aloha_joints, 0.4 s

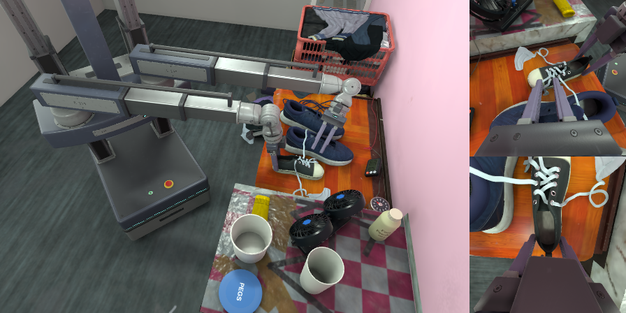R joints -49 176 155 -1 -78 5, 570 414 33, 15 14 -98, 69 -72 0, 49. L joints 46 171 169 42 -106 84, 633 546 96, 27 -65 -71, -86 -50 13, 22. Torso joints 356. Camera 1034 -57 912, -52 31 -80, 53 85 -1
[0.797, 0.171, 0.169, 0.740, -1.848, 1.465, 0.27, -0.849, 0.176, 0.155, -0.020, -1.360, 0.086, 0.61, 0.356]

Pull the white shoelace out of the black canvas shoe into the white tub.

[0.750, 0.167, 0.165, 0.686, -1.841, 1.532, 0.27, -0.848, 0.177, 0.155, -0.018, -1.362, 0.088, 0.49, 0.356]
